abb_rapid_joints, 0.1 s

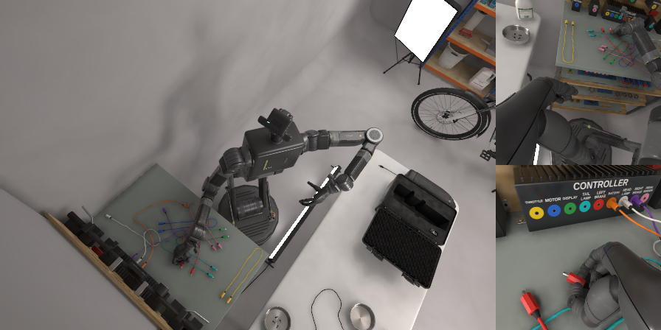R joints -6 18 34 100 -7 -63 81, 354 -598 0, 52 -5 -85, -10 -99 0, 0, tips 20 38 105, 18 60 108, 7 43 64, -10 41 58, -22 41 53. L joints -54 108 47 133 132 -45 16, 235 134 258, -63 -41 -66, -71 65 27, 96, tips 15 12 123, 21 -106 124, 4 -106 125, -13 -107 122, -28 -104 102. Torso joints 394. Base. Camera 681 -562 1720, -41 26 -87, 33 94 13
T_ROB_R: MoveAbsJ [-6.4,17.6,33.7,99.7,-7.1,-63.4,80.9], vmax, fine, tool0;
T_ROB_R: g_MoveTo 0.0;
T_ROB_R: Set_thumb [19.9,38.4,105.1];
T_ROB_R: Set_index [18.1,60.0,107.9];
T_ROB_R: Set_middle [6.6,43.5,63.5];
T_ROB_R: Set_ring [-10.0,41.1,58.1];
T_ROB_R: Set_little [-21.6,40.7,52.7];
T_ROB_L: MoveAbsJ [-54.0,108.4,47.2,133.3,132.2,-44.7,15.7], vmax, fine, tool0;
T_ROB_L: g_MoveTo 96.0;
T_ROB_L: Set_thumb [15.0,12.0,123.1];
T_ROB_L: Set_index [21.1,-105.7,124.2];
T_ROB_L: Set_middle [4.0,-106.2,125.3];
T_ROB_L: Set_ring [-12.5,-106.9,121.5];
T_ROB_L: Set_little [-28.1,-104.4,102.2];
Set_torso [393.8];
Set_base [0.0,0.0,0.0];

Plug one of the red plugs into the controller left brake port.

T_ROB_R: MoveAbsJ [-6.0,18.7,33.9,103.6,-7.6,-68.5,81.7], vmax, fine, tool0;
T_ROB_R: Set_thumb [23.1,65.9,81.8];
T_ROB_R: Set_index [25.3,29.8,83.7];
T_ROB_R: Set_middle [6.6,44.5,62.7];
T_ROB_R: Set_ring [-10.0,41.6,57.0];
T_ROB_R: Set_little [-21.6,41.7,50.8];
Set_base [0.1,0.0,0.0];
